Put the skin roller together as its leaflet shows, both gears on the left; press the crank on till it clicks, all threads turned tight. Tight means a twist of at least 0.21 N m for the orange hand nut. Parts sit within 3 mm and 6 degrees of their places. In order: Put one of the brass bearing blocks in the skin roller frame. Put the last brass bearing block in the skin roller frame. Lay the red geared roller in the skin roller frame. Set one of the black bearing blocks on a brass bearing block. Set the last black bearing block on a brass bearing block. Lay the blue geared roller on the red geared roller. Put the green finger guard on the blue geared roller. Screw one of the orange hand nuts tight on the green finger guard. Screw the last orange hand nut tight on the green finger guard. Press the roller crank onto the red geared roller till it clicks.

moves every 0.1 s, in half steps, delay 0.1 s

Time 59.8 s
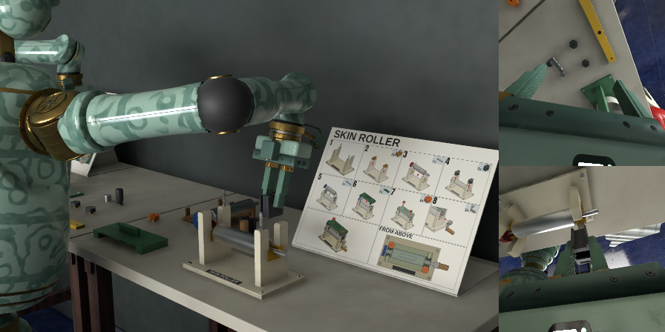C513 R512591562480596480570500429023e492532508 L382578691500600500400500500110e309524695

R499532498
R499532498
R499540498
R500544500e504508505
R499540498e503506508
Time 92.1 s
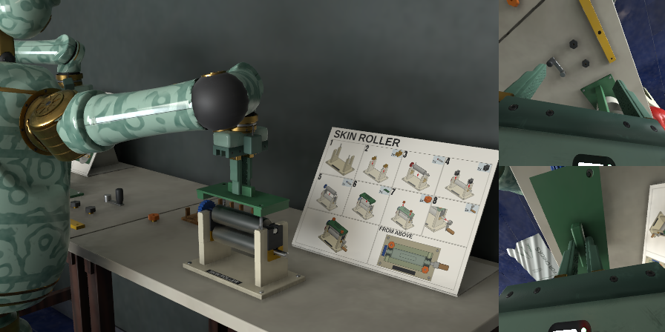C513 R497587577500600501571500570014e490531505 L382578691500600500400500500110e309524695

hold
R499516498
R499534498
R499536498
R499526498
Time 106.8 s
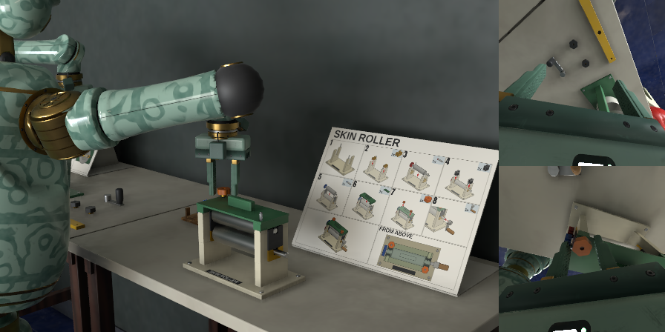C513 R488594597500600500599500484039e497528527 L382578691500600500400500500110e309524695

R499498498500382500500
R500500500500382500500
R500500500501382502500
R500498500501382502500
R500498500500382500500e497486502
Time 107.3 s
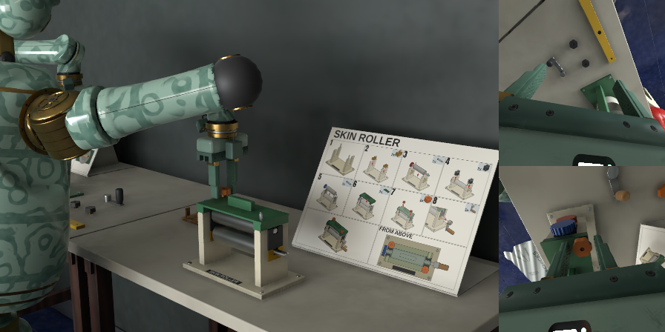C513 R488594597500600500560500580039e496526527 L382578691500600500400500500110e309524695

R499500498500384500500
R499500498500384500500
R499500498500382500500
R500498500500390500500e497486505
R500498500498430501500
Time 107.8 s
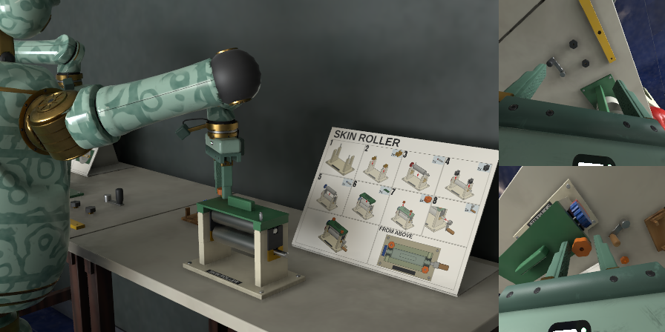C513 R488594597501600500456500590039e495523528 L382578691500600500400500500110e309524695

hold
R499500498500496500500
hold
hold
R502500499
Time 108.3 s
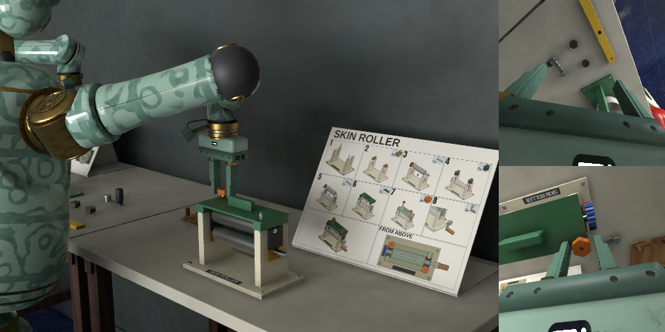C513 R488594597500600500431500572039e495522528 L382578691500600500400500500110e309524695

R502500499500502500461
hold
R502498499500500500500
hold
R500498500500508500500
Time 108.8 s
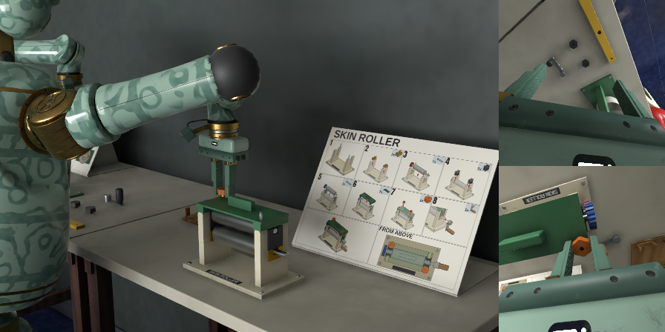C513 R488594597500600500431500572028e495522528 L382578691500600500400500500110e309524695

R500498500500548500500
R500498500500592500500
R502498499499614498500
R502498499499618498500
R502498499499618498500e502506499
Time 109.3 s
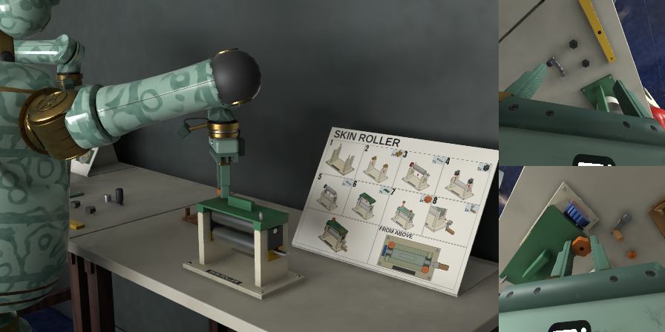C513 R488594597500600500492500600028e496524528 L382578691500600500400500500110e309524695

R500498500499616498500
R500498500499618498500
R500498500499618498500
R500498500499618498500
R500498500499618498500e501504502
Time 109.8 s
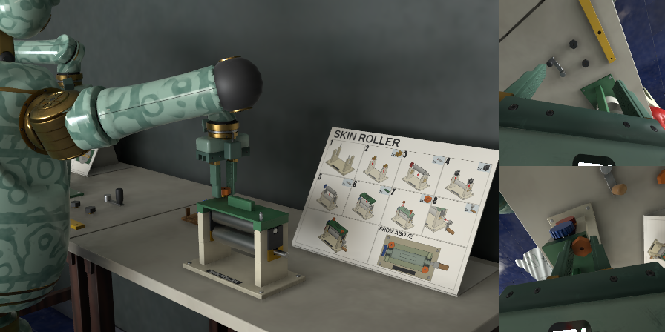C513 R488594597500600500584500554028e496527527 L382578691500600500400500500110e309524695

R500498500499618498500
R500498500499618498500
R500498500499618498500
R500498500499618498500
R500498500499620498500e501504502
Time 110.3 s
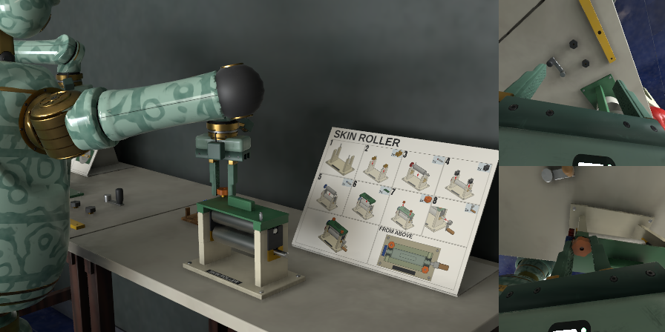C513 R488594597500600500587500450028e497530527 L382578691500600500400500500110e309524695

R500498500499618498500
R500498500499618498500
R500498500497616500500
R500498500497618500500
R500498500497618500500
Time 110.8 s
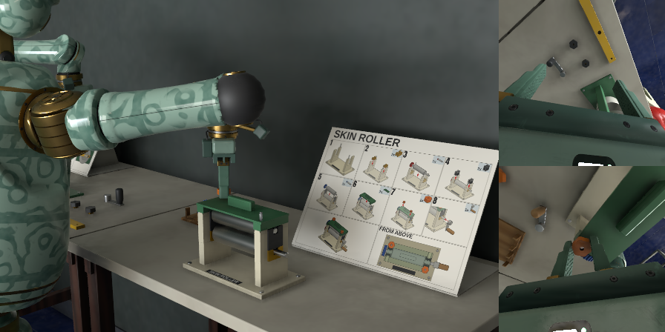C513 R488594597500600500496500400028e497533526 L382578691500600500400500500110e309524695

R500498500499618498500e501506502
R500498500497618500500
R500498500497618500500
R500498500500610500500
R500498500500570500500
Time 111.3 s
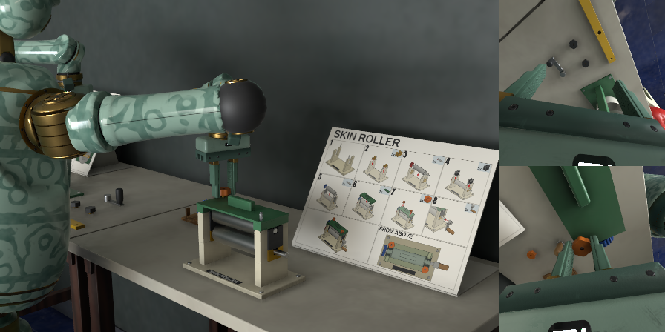C513 R488594597500600500410500457028e498536526 L382578691500600500400500500110e309524695

R500498500500524500511
R500498500500504500500
hold
hold
R499500498500490500500
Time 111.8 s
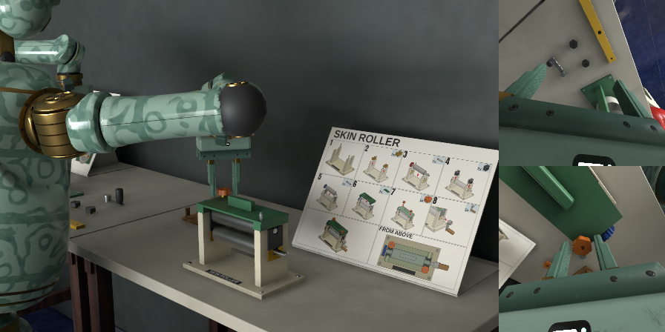C513 R488594597500600500403500477039e498537526 L382578691500600500400500500110e309524695

R499498498500450500500
R499498498500408500500
R498498501500388500500e498480504
R500500500501382502500
R499500498501382502500
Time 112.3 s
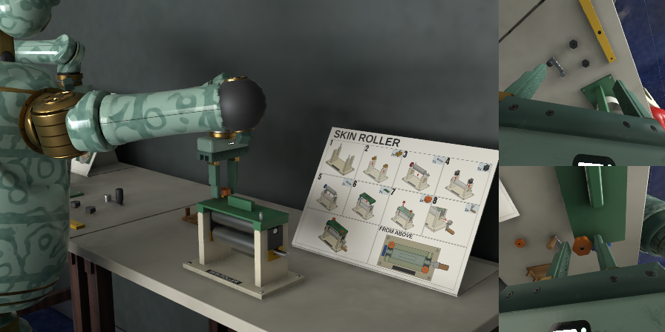C513 R488594597500600500438500421039e498535526 L382578691500600500400500500110e309524695

R499500498500382500500
R500498500500382500500
R500498500500382500500
R499498498501382502500e498484501
R499498498501382502500
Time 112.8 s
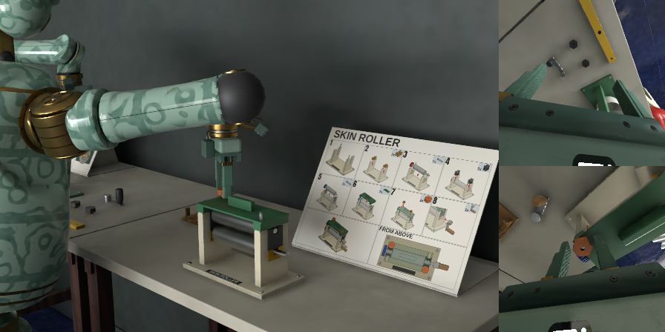C513 R488594597500600499541499409039e497532527 L382578691500600500400500500110e309524695

R500498500503382500500
R500498500502384499500
R500500497500382500500e497486502
R499500498500382500500
R500498500501382502500
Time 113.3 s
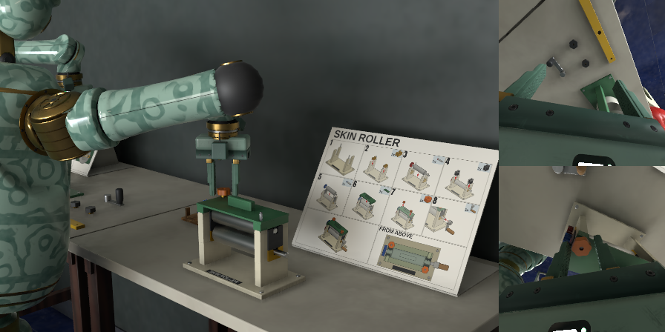C513 R488594597501600499600499495039e497528527 L382578691500600500400500500110e309524695

R500500500501382502500
R500498500500382500500e497486502
R499498498500382500500
R499498498501382502500
R499500498501384502500
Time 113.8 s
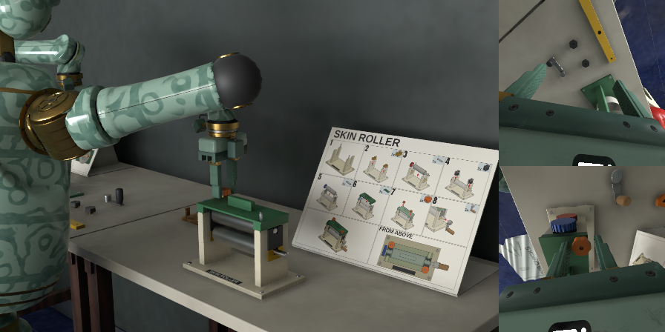C513 R488594597501600500550500586039e496525527 L382578691500600500400500500110e309524695

R500500500500382500500e497486505
R500498500500382500500
R500498500500382500500
R499498498500392500500
R499500498500430500500
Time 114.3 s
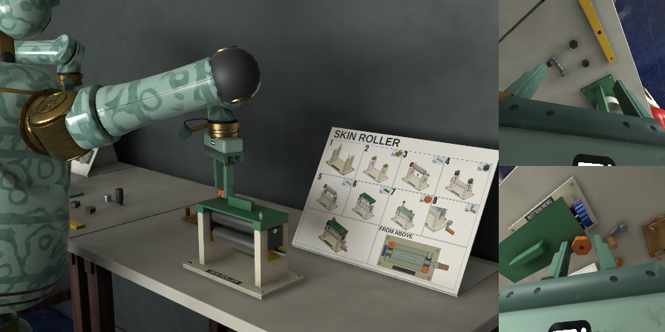C513 R488594597501600500447500585039e495523527 L382578691500600500400500500110e309524695

hold
hold
hold
R499498498498500501461
R499498498498508501500
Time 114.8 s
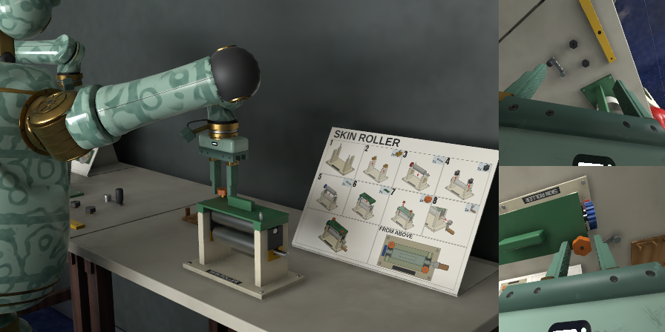C513 R488594597500600500431500573038e495522528 L382578691500600500400500500110e309524695

R500500500500548500500
R500500500499592498500e502502499
R500500500499614498500
R500500500499618498500
R500498500499618498500
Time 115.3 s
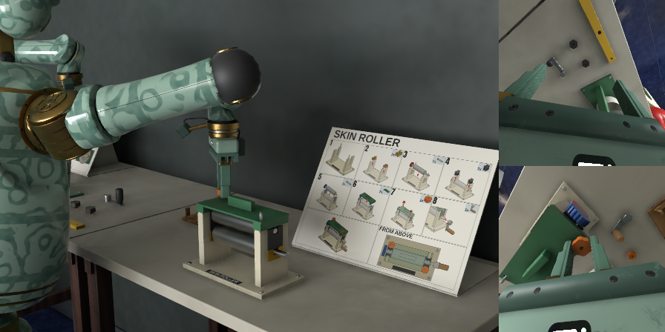C513 R488594597500600500491500600028e495523528 L382578691500600500400500500110e309524695

R500498500499620498500
R500498500499620498500e501504502
R500498500499618498500
R500498500499618498500
R500498500499618498500
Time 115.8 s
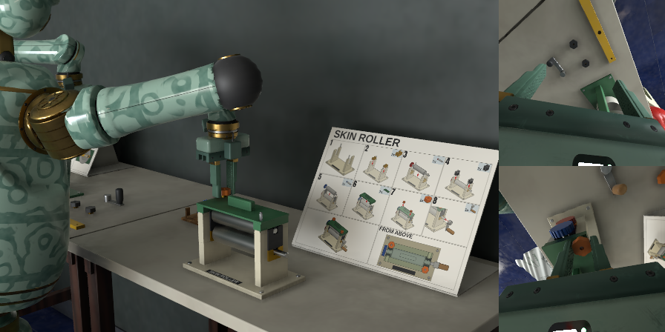C513 R488594597500600500584500554028e496526527 L382578691500600500400500500110e309524695

R500498500500618500500
R500498500500618500500
R500498500499620498500e503506500
R500498500499618498500
R500498500499616498500
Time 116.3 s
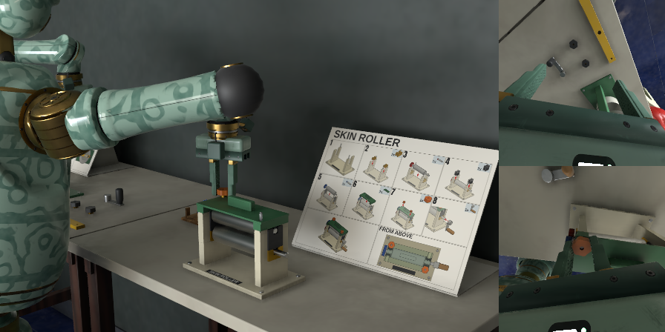C513 R488594597500600500586500450028e497529527 L382578691500600500400500500110e309524695

R500498500499618498500
R500498500499618498500e501504502
R500498500499618498500
R500498500497618500500
R500498500497618500500
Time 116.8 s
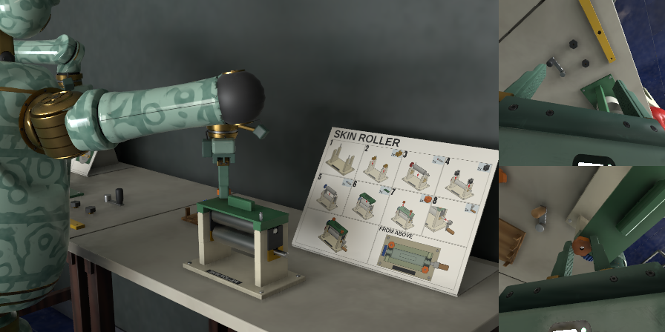C513 R488594597500600501496501400028e497532526 L382578691500600500400500500110e309524695

R500498500497618500500
R500498500497618500500
R500498500497618500500e502510503
R500498500497610500500
R500498500498570501500
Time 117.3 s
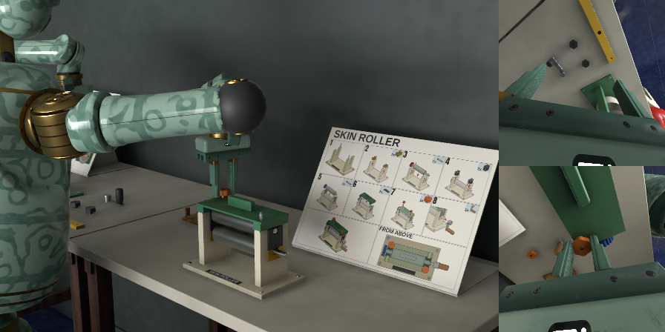C513 R488594597501600500410500457028e498536526 L382578691500600500400500500110e309524695

R500498500500526500511
hold
hold
hold
R497500500500492500500
R497498500500452500500
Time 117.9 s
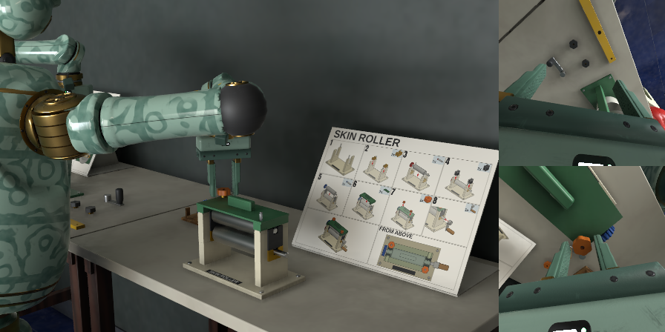C513 R488594597501600500403500477039e498537526 L382578691500600500400500500110e309524695

R499498498501408502500e497484500
R499500498501386502500
R499500498500382500500
R500500500500382500500
R500498500500382500500
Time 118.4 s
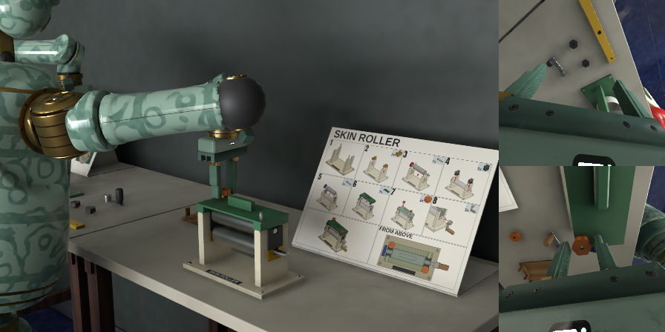C513 R488594597500600500447500415039e498534526 L382578691500600500400500500110e309524695

R500498500501382502500
R499500498501382502500e497480500
R499498498500382500500
R500498500502382499500
R500500500501382502500
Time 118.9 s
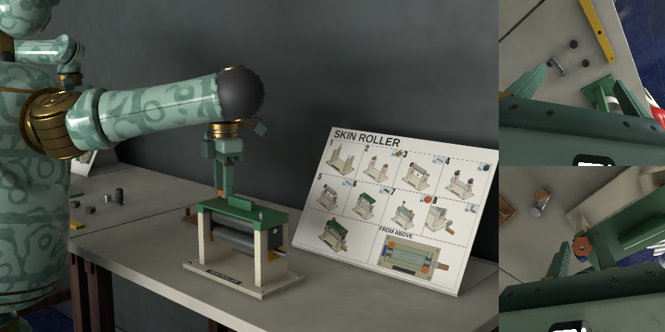C513 R488594597500600500551499414039e497530527 L382578691500600500400500500110e309524695

R502498499501382502500
R500498497500382500500
R499500498500382500500
R497498500501382502500
R500498500501382502500e496482501
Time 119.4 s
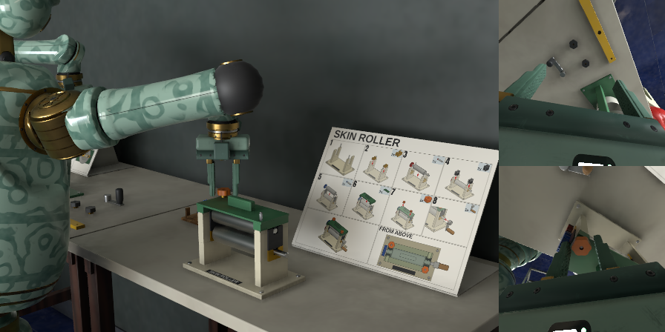C513 R488594597501600500600499506039e497528527 L382578691500600500400500500110e309524695

R502500499501382502500
R500498500500382500500
R499498498500382500500
R499500498501384502500
R499500498501382502500
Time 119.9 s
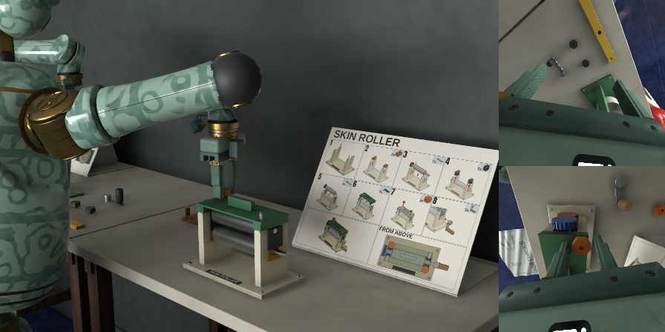C513 R488594597500600500541500591039e496525527 L382578691500600500400500500110e309524695

R500498500500382500500
R500498500500382500500e497486505
R500500500500390500500
R499500498500430500500
hold
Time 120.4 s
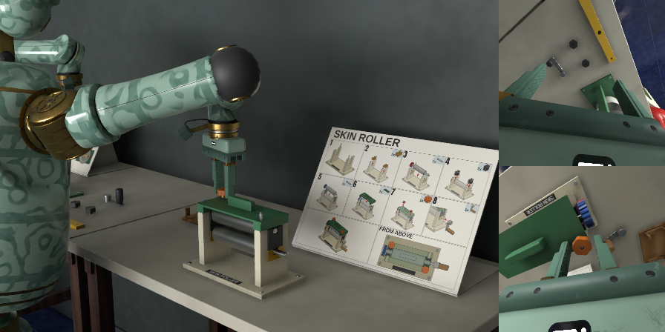C513 R488594597500600500440500580039e495522528 L382578691500600500400500500110e309524695

hold
R500498500500500500500
hold
hold
R499500498500500500461
hold
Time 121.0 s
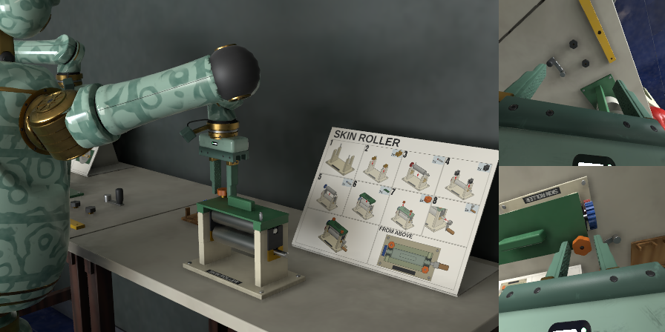C513 R488594597500600500431500572039e495522528 L382578691500600500400500500110e309524695

hold
hold
R499500498500510500500
R499500498500550500500
R499500498500592500500
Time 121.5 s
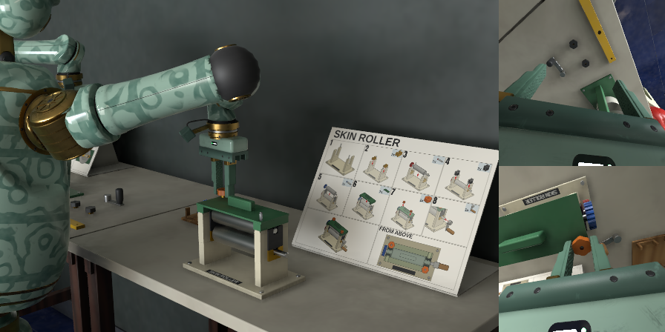C513 R488594597500600500436500577028e495522528 L382578691500600500400500500110e309524695

R499500498500614500500e502508499
R499500498500618500500
R499500498499616498500
R499500498499618498500
R499500498498618501500
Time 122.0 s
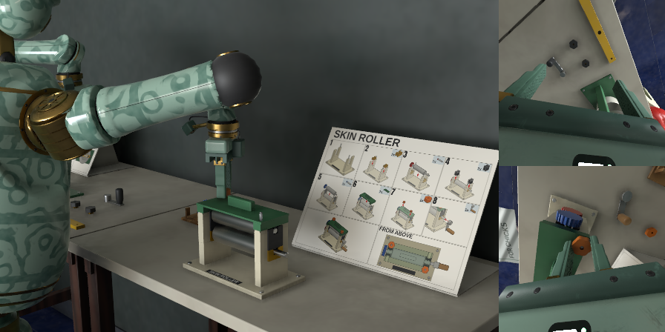C513 R488594597500600500534500594028e496525527 L382578691500600500400500500110e309524695

R499500498498618501500e501506502
R499500498497618500500
R499500498497618500500
R500500500500618500500
R500500500500618500500
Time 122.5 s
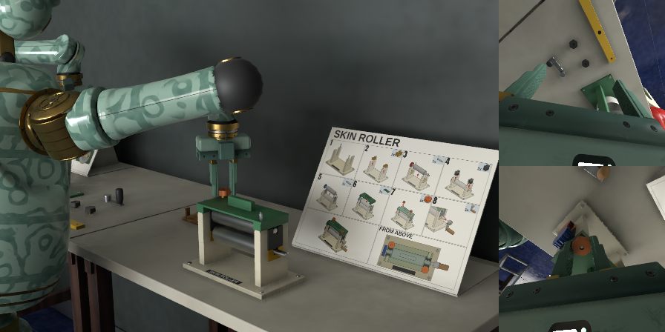C513 R488594597500600500599500513028e496527527 L382578691500600500400500500110e309524695

R500500500500616500500
R500500500499618498500e501506502
R500500500499618498500
R500500500499618498500
R500500500499618498500
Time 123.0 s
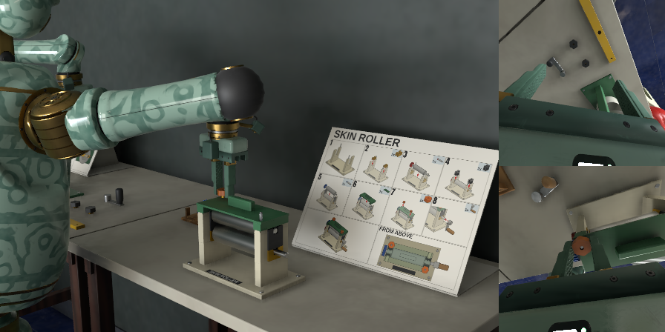C513 R488594597500600500557500418028e497530526 L382578691500600500400500500110e309524695

R500500500499618498500
R500500500497618500500e502508503
R499500498497618500500
R499500498497618500500
R499500498497618500500
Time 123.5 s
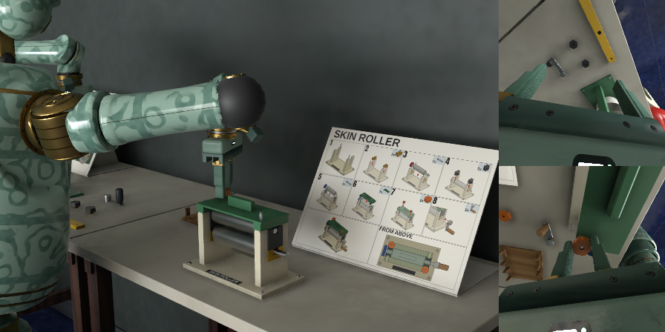C513 R488594597501600500454501411028e498534526 L382578691500600500400500500110e309525695

R497500500498618501500e501508504
R497500500498610501500
R497500500498570501500
R497500500498526501511
hold
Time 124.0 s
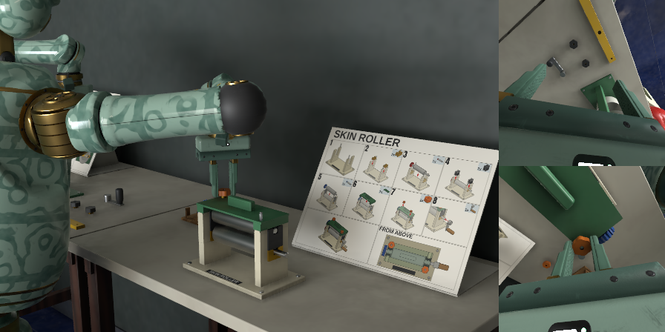C513 R488594597501600500403501476028e498536526 L382578691500600500400500500110e309524695

hold
hold
R502500499500492500500
R500500500500452500500
R500498500500408500500
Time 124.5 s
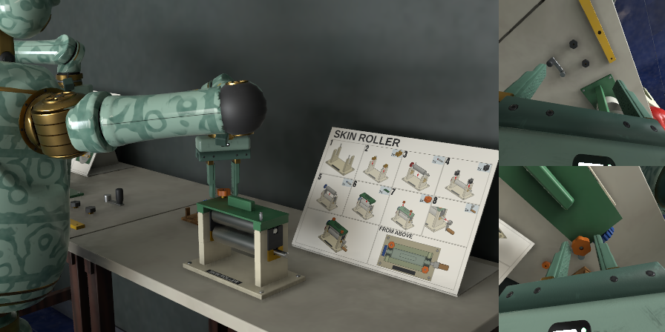C513 R488594597500600500404500471039e498537526 L382578691500600500400500500110e309524695

R499498498501386502500
R499498498501382502500
R499500498500382500500e498484501
R500498500500380500500
R500498500501382502500
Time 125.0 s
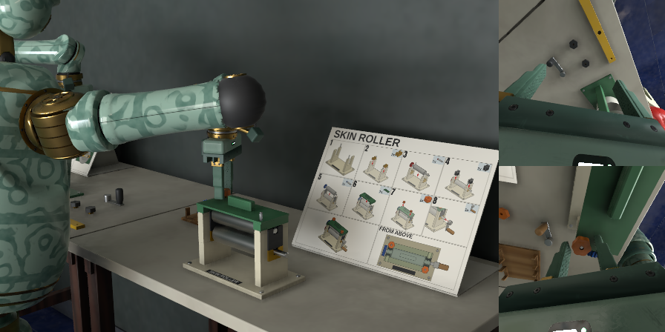C513 R488594597500600499477499403039e498534527 L382578691500600500400500500110e309524695

R500498500501382502500e497482500
R499500498500384500500
R500498500502382499500
R500500500501382502500
R502500499501380502500
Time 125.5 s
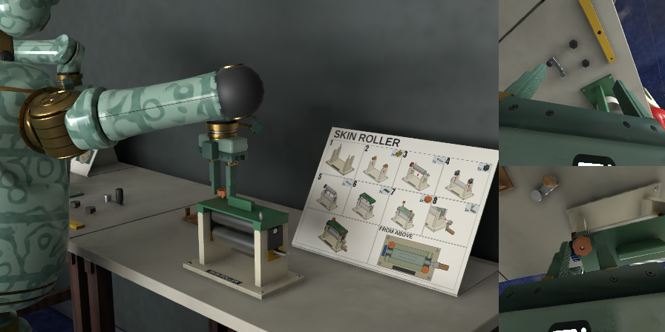C513 R488594597501600500576499435039e497530527 L382578691500600500400500500110e309524695

R499498498501382502500
R499498498501384502500
R499498498500382500500e496482501
R500498500500382500500
R500498500501382502500
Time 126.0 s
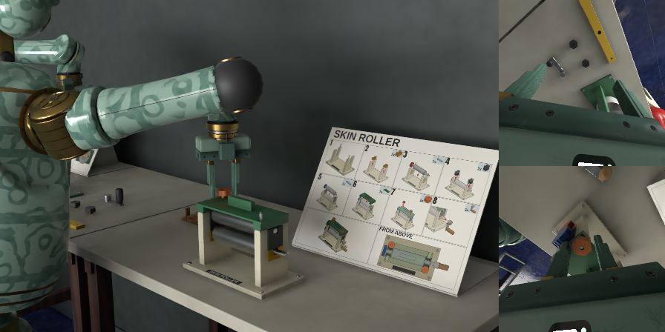C513 R488594597501600500593500538039e496527527 L382578691500600500400500500110e309524695

R500498500501384502500
R499500498501384502500
R499500498500382500500e497486502
R500500500500382500500
R499498498500382500500
